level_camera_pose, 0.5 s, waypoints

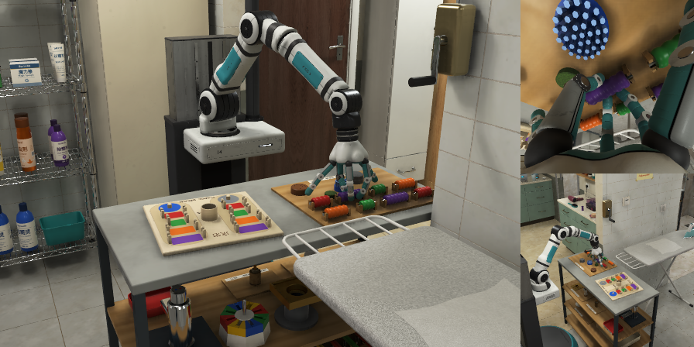R 251 567 1393, 8 98 -17, 45 -19 -87, 29, tips 0 -21 151, 114 -37 127, 13 19 149, -13 19 149, -114 -37 127. Base. Camera 598, 0 34 94, 100 0 0
R563642598508598483545481413029t500500500i500500500m500500500r500500500l500500500 B500500500

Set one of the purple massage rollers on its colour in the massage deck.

R560631596511597479544476413014t500506497i502499497m499496499r501497499l498499497
